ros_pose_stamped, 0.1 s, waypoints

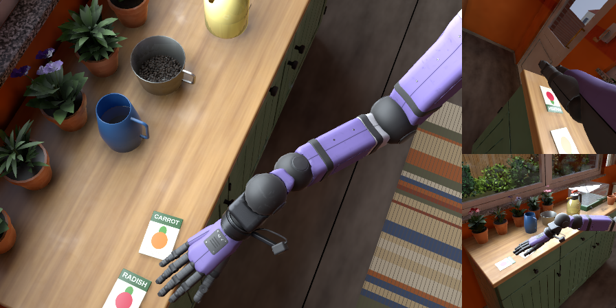R 359 512 935, 7 21 -98, 57 79 21, 26, tips 56 104 74, 26 140 92, 4 150 97, -18 141 92, -40 120 81. Base. Camera 259 697 2090, 11 -36 -93, -95 -33 1
pose: {position: {x: 0.3586, y: 0.5120, z: 0.9347}, orientation: {x: 0.301, y: 0.947, z: 0.110, w: 0.003}}
gripper: {position: 0.0259}
thumb: {thumb_x: 0.0555, thumb_y: 0.1041, thumb_z: 0.0742}
index: {index_x: 0.0264, index_y: 0.1400, index_z: 0.0920}
middle: {middle_x: 0.0042, middle_y: 0.1500, middle_z: 0.0967}
ring: {ring_x: -0.0177, ring_y: 0.1411, ring_z: 0.0924}
little: {little_x: -0.0399, little_y: 0.1203, little_z: 0.0812}
base: {forward: 0.0000, left: 0.0000, turn_left: 0.000}

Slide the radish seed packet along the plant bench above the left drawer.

pose: {position: {x: 0.3181, y: 0.4940, z: 0.9600}, orientation: {x: 0.303, y: 0.946, z: 0.111, w: 0.001}}
gripper: {position: 0.0253}
thumb: {thumb_x: 0.0554, thumb_y: 0.1042, thumb_z: 0.0742}
middle: {middle_x: 0.0041, middle_y: 0.1499, middle_z: 0.0967}
ring: {ring_x: -0.0177, ring_y: 0.1410, ring_z: 0.0934}
little: {little_x: -0.0392, little_y: 0.1207, little_z: 0.0808}
base: {forward: -0.0004, left: 0.0000, turn_left: 0.000}
